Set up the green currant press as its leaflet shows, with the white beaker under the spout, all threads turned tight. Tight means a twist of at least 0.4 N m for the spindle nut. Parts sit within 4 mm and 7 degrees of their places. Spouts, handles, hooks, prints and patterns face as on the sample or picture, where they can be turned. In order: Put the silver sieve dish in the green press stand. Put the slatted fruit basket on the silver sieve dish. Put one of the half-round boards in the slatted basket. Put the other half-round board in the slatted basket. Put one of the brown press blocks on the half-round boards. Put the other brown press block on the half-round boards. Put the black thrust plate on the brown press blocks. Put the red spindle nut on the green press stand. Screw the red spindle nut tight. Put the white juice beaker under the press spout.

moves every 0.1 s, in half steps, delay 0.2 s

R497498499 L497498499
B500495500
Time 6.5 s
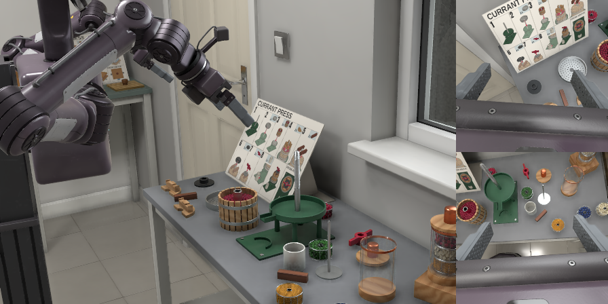C519 R501585560554577535546507412110e410565495 L455595725573567509494520402110e336575730

B500483500
B500469500
R503504486 B500457500
B500451500
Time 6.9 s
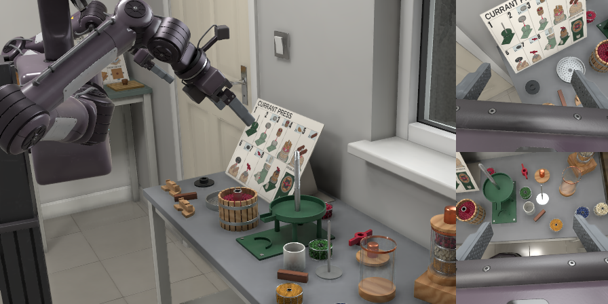C519 R502585559554577534546507412110e411565492 L456595724573567509494520402110e338575727

B500452500
B500460499
L494502511 B500473499
B500489500
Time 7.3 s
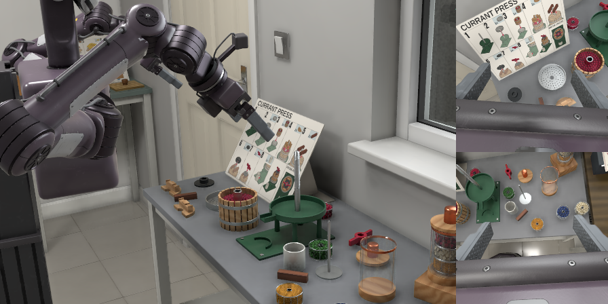C519 R510586534554577535546508412110e417565473 L464594699573568509493521402110e345575709

hold
hold
hold
hold
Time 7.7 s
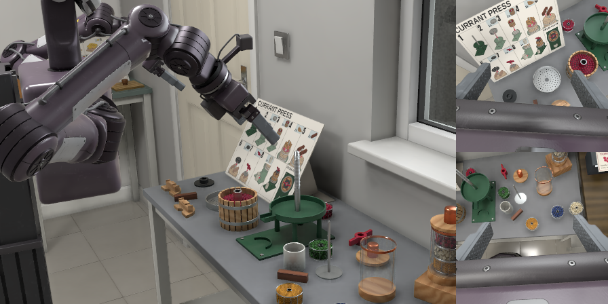C519 R511585531554577535546508412110e420565466 L466595696573567509494520402110e346575701

hold
hold
hold
hold
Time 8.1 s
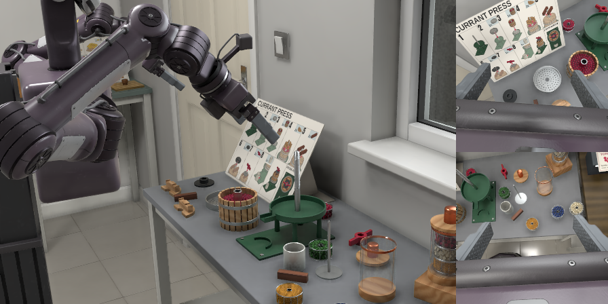C519 R511585531554577535546507412110e420565467 L466595696573567509493520402110e347575702

L499514503498498501460
L503530501496494502460
L503532501498494501460
L503528501498494501460
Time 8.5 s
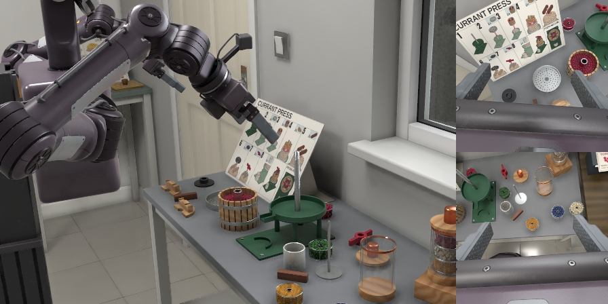C519 R511585531554577535546507412110e420565466 L466597697573568509495519402110e347575702

L503528501496494502460e507506506
L503528501496494502460e521532519
L501528502496494502460e528552525
L503528501498494501472e535558527
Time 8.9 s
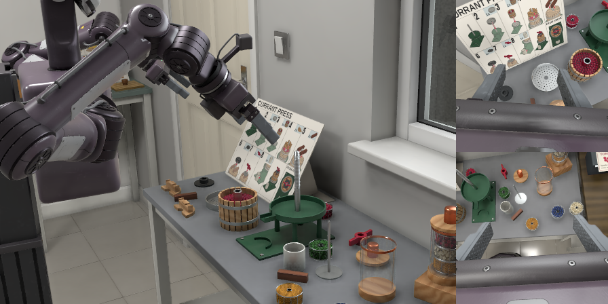C519 R511585531554577535546507412110e420565467 L467603697572569511499517401070e347575702

Re504502498 L503528501499494503500e533556523
L503526501499496503500e533548517
L501526502498496501500e525548509
L500526500498494501500e520540507
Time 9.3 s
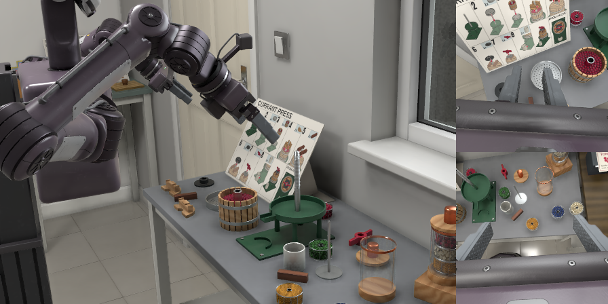C519 R511585532554577535546507412110e420566466 L468610698570570513503515401028e354588707

L500526500496494502500e517528504
L502526499496496502500e513522501
L503526501498496501500e508516499
L503528501498494501500e502510499
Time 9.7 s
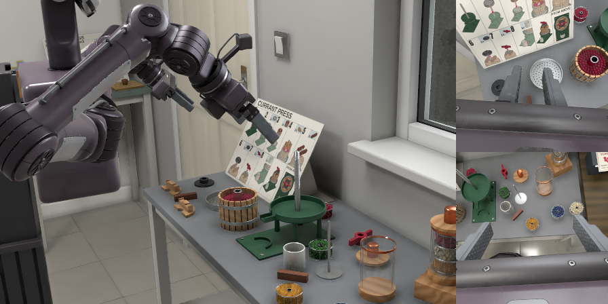C519 R511585531554577535546507412110e420566466 L469616698569571514507513401028e358596709

L505554502496490502500e491496495
L509586505493484505500
L511602506491480504500
L514606507493478503500
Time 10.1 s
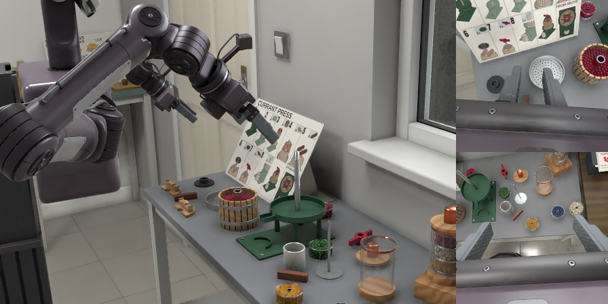C519 R511585531554577535546507412110e420566466 L470624698567572516511511401028e358598708

L512606508493478503500
L512606508493480503500e533462521
L513602510494480502500e550458527
L515600509494478500500
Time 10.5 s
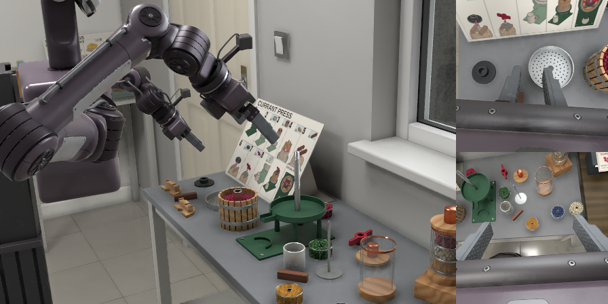C519 R511585531554577535546507412110e420566466 L474651700561576523529505404028e360593710

L514586507494478500500
L514568507494480500500
L510546504496486500500e548502511
Re496496502 L506530504497490499500e530508505
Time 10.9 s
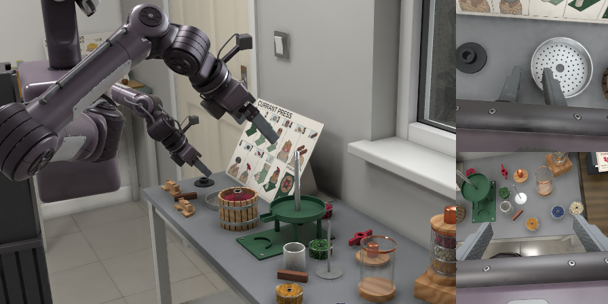C519 R511585532554577535546507412110e420566466 L477672703555578529544502410028e373586716

L503514501
hold
hold
hold
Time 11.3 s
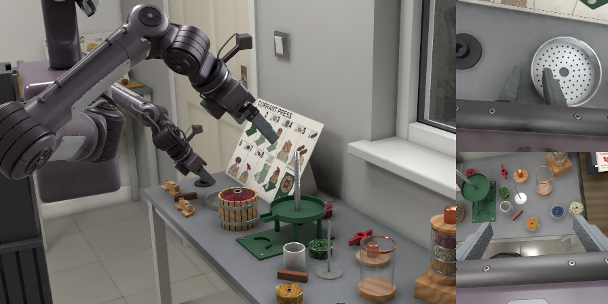C519 R511585531554577535546507412110e420565467 L479677703554579531550500413028e381587718

hold
hold
L496498500
hold
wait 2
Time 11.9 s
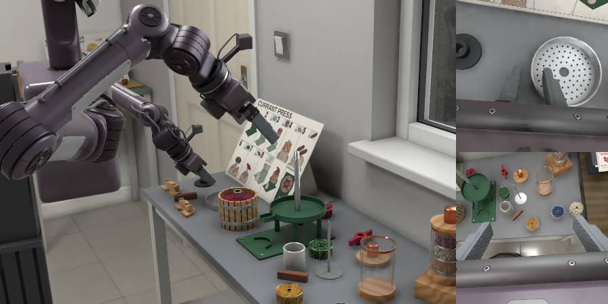C519 R511585531554577535546507412110e420565466 L478677703554579531550500413028e381587718

L508512503
L516526506501500502500
L518536508
L518538508
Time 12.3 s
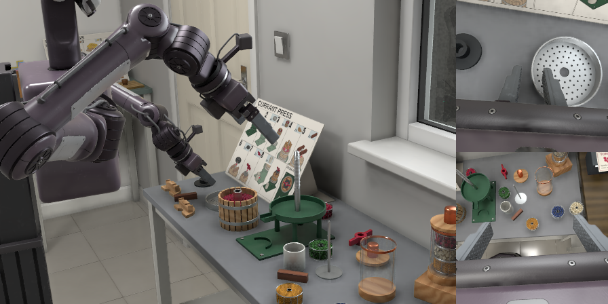C519 R511585531554577535546507412110e420565467 L479678704554578531550500413028e382587718

L511530506
L506518504
hold
L500500500
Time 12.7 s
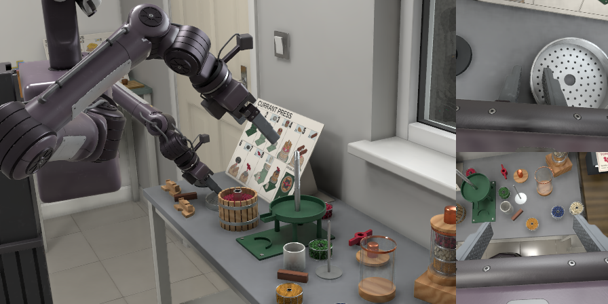C519 R512585531554577535546507412110e420565467 L483686706553579531550501413028e390588719

L500498500500500500472
hold
hold
hold
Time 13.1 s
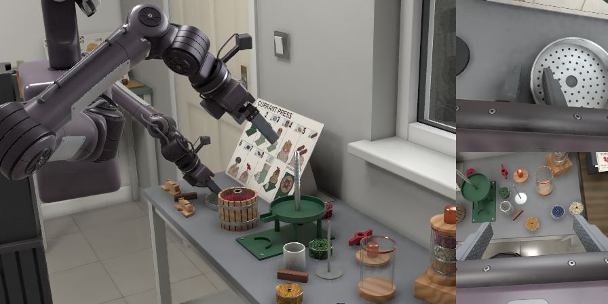C519 R511585531554577535546507412110e420565467 L483687706553579531550500413028e391589719

hold
hold
hold
hold
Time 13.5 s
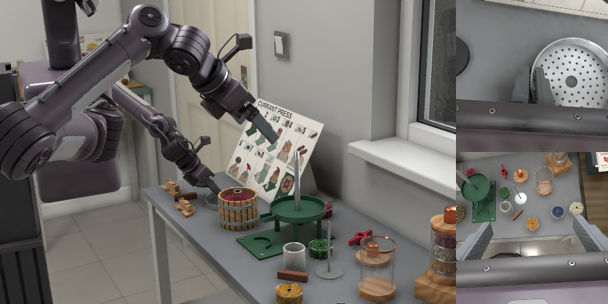C519 R511585531554577535546507412110e420565467 L484687706553579531550500413007e391589719

L497496499
L497484499
L500466500
L504438498499502498500
L509414496499504498500
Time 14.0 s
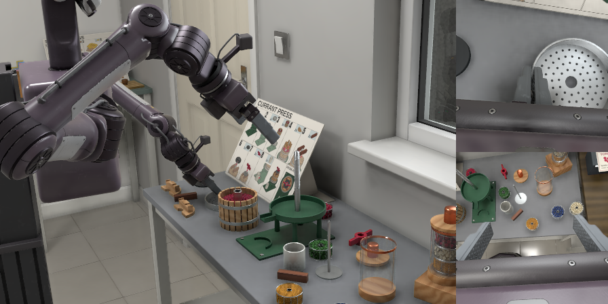C519 R511585531554577535546507412110e420566467 L483686706553579531549501413002e390588719

L518400492500506500500
L526398489500510500500
L534398482498512501500
L539402475498510501500
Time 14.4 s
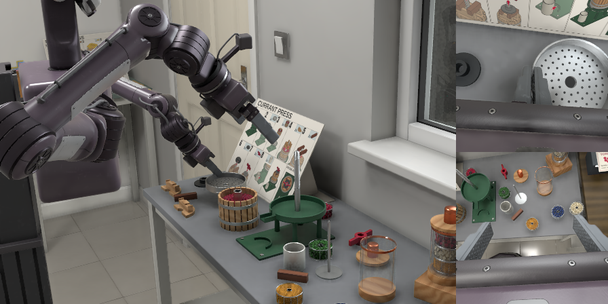C519 R511585531554577535546507412110e420566467 L486669705554579529547501412002e385586719

L546406464500510500500e553470502
L548412454499512498500e561464501
L551420446499512498500e568460496
L553428439500512500500e574460491
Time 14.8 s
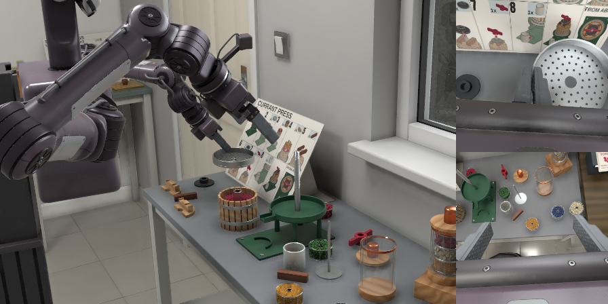C519 R511585532554577535546507412110e420566466 L495648700556579524539500408002e391581719

L553436430500512500500e580460484
L553446424499510498500e583460476
L555454419499512498500
L555462414499512498500
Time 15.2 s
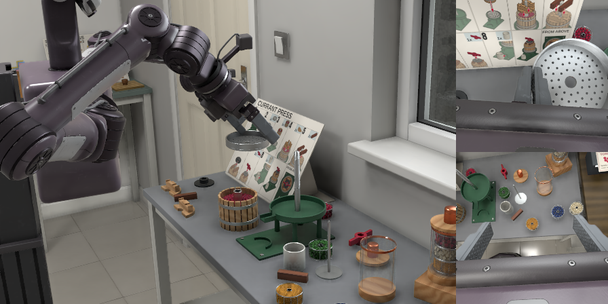C519 R511585531554577535546507412110e420566467 L507632687558579519530501405002e407572717

L555470412499512498500
L555478412499512498500
L555486414499512498500e574480450
L556494421497512499500
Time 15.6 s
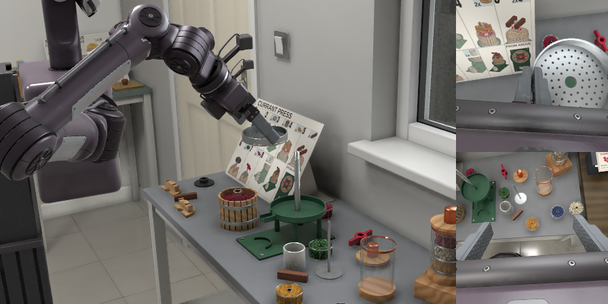C519 R511585531554577535546507412110e419566467 L518624670560579514523500403002e426564710

L552500437497510499500
L545506457499508498500
L532506478
L521506493
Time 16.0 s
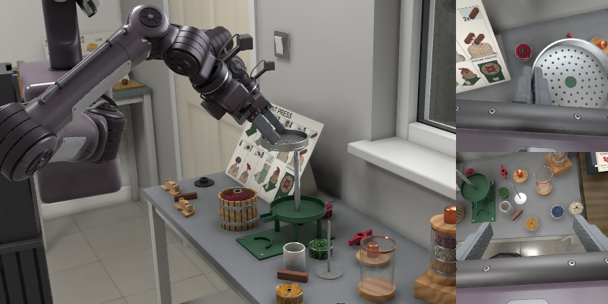C519 R512585531554577535546507412110e419566467 L531623652561579508514500401002e440562699

L509502501
hold
hold
hold
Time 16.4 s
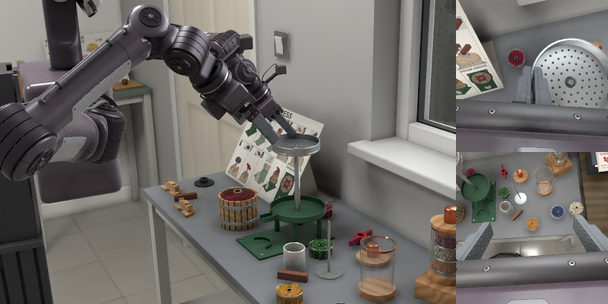C519 R512585531554577535546507412110e419566467 L538624647561579507511500401002e445563695

hold
hold
L497496503
hold
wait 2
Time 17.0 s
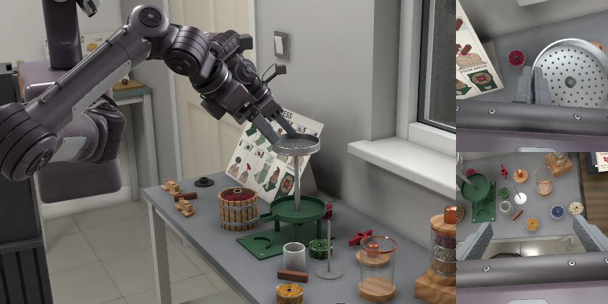C519 R512585531554577535546507412110e419566467 L538624647561579507511500401002e445563695

L498504494496500500500
L500510489492500501500
L500516494
L497520499
L496526500
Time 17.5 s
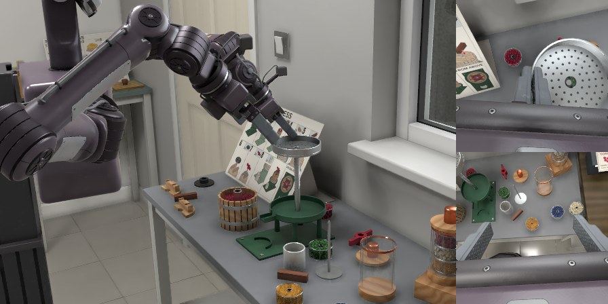C519 R511585531554577535546507412110e419566467 L539626646561579505511498401002e445564696

L496532502
L496548502
L498562501
L496572500e510528498
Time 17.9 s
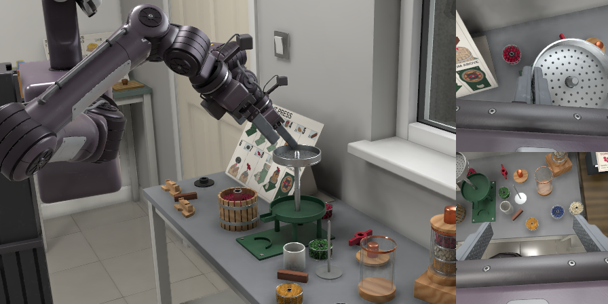C519 R511585531554577535546507412110e419566467 L539633646561579505511497401002e446567696

L496576500
L496572502
L496570502
L498562501
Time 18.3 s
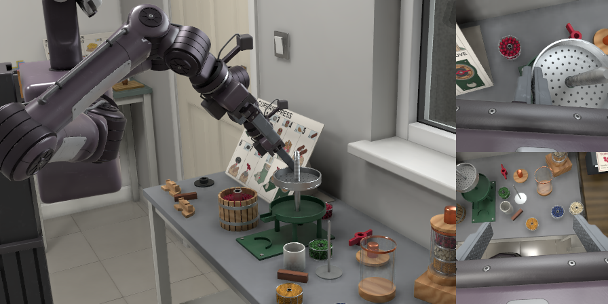C519 R512585531554577535546507412110e419566467 L539650646561579505511497401002e447573696

L498552501
L496542500
L496534500
L496522502
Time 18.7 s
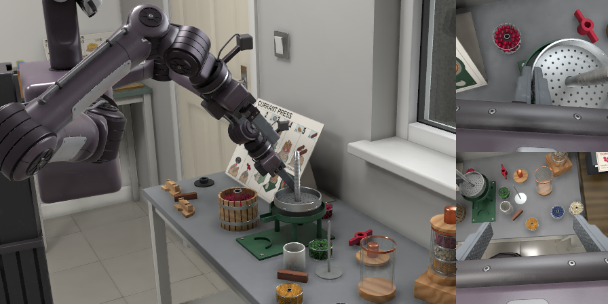C519 R512585531554577535546507412110e419566467 L539664646561579505511497401002e449581695

L498512501
L498506501
hold
hold
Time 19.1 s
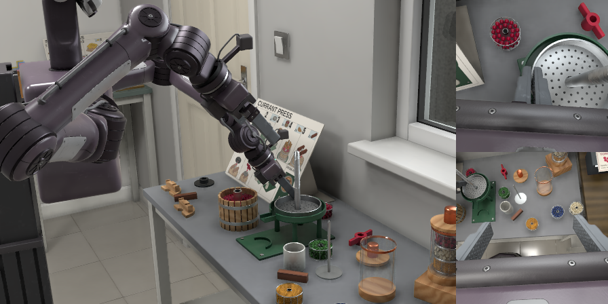C519 R511585531554577535546507412110e419566467 L539668646561579505511497401002e450584695

hold
L498498501
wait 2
L498498501499500498500
L498498501500500500500
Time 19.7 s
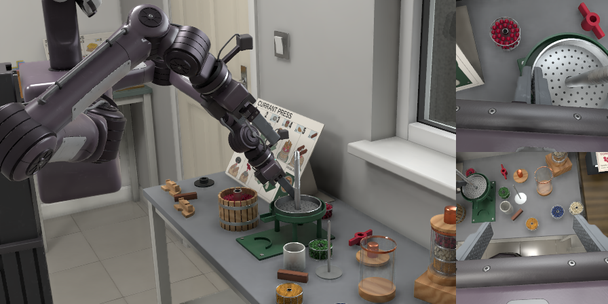C519 R511585531554577535546507412110e419566467 L539668646561579505511497401002e450584695

hold
hold
hold
L498498501500500500510
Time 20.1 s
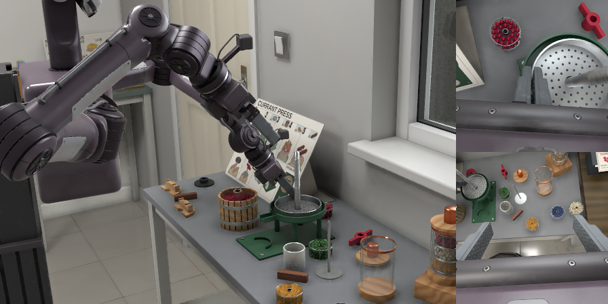C519 R511585531554577535546507412110e419566467 L539668646561579505511498401002e450584695

L498498501500500500506
hold
hold
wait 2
L495496504
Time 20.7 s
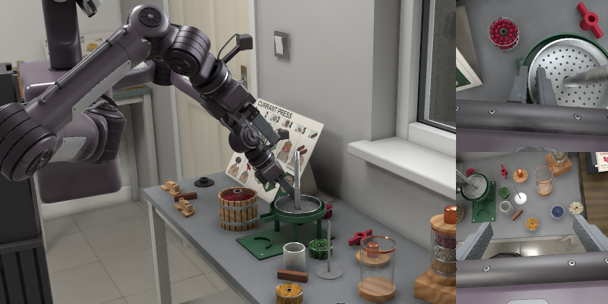C519 R511585531554577535546507412110e419566466 L539668645561579505511497401011e450584695

L494486502
L490474502
L470460506
L449454513499502498540
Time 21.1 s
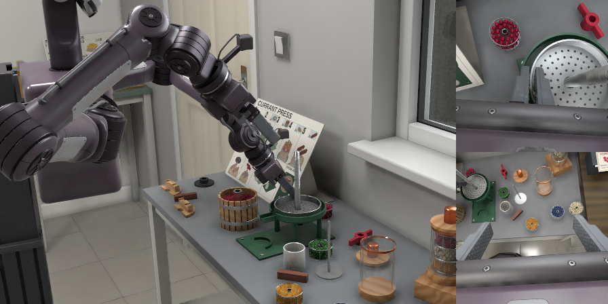C519 R512586531554577535546507412110e419566467 L539667646561579505511497401007e449583695

L425460518500504500540
L409476520501504502540
L403486523500506500540
L403490523502506499540e425492544
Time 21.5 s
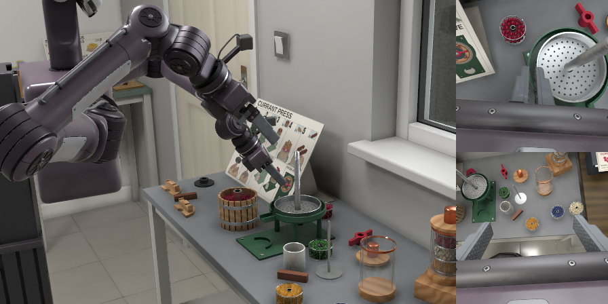C519 R512585531554577535546508412110e419566467 L531659648561579504510497401007e442579702

L405496522503508501526e429494538
L415502520503508501500e429504534
L429508517502506499500e435508527
L447514513502506499500
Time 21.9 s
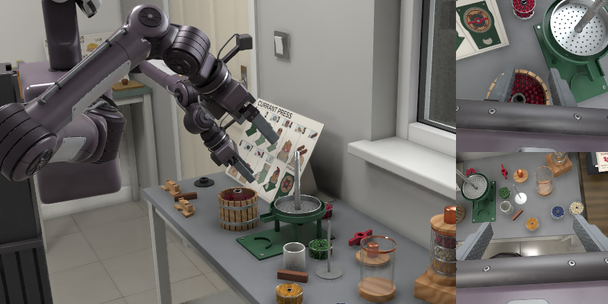C519 R511585531554577535546508412110e420566467 L507656653561579502505499400050e425577712

L469516509
L487518505501504502500
hold
L500502500500500500500
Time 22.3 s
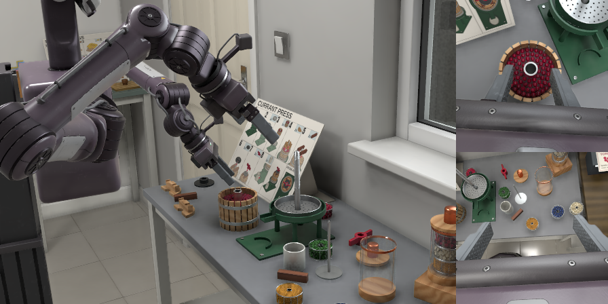C519 R511585531554577535546507412110e420566466 L496659656562579500501500400050e414580717

hold
hold
L504510500
L513524501
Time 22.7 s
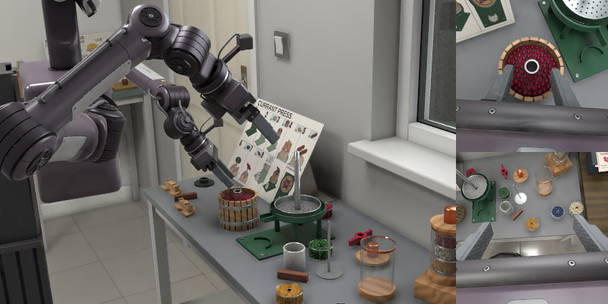C519 R512585531554577535546507412110e420566466 L496660656561579500500500400050e413580717

L517534499499500498500
L517536499
L511528500
L506518500
